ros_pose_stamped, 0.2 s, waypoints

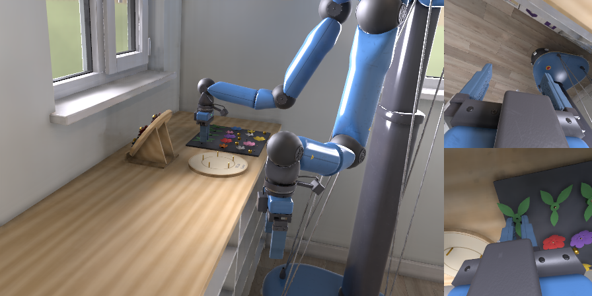R 523 -358 38, 0 0 -100, -26 -97 0, 15. L 330 487 93, 0 0 -100, 0 -100 0, 94. Base. Camera 478 1282 603, -2 -94 -35, -100 0 6
right_pose: {position: {x: 0.5229, y: -0.3577, z: 0.0379}, orientation: {x: 0.991, y: -0.131, z: 0.000, w: 0.002}}
right_gripper: {position: 0.0152}
left_pose: {position: {x: 0.3298, y: 0.4868, z: 0.0926}, orientation: {x: -1.000, y: 0.000, z: 0.000, w: 0.000}}
left_gripper: {position: 0.0940}
base: {forward: 0.0000, left: 0.0000, turn_left: 0.000}

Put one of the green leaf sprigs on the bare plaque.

right_pose: {position: {x: 0.5206, y: -0.3267, z: 0.0526}, orientation: {x: 0.991, y: -0.131, z: 0.000, w: 0.002}}
right_gripper: {position: 0.0127}
left_pose: {position: {x: 0.3296, y: 0.4871, z: 0.0923}, orientation: {x: -1.000, y: 0.000, z: 0.000, w: 0.000}}
base: {forward: 0.0000, left: -0.0001, turn_left: 0.000}
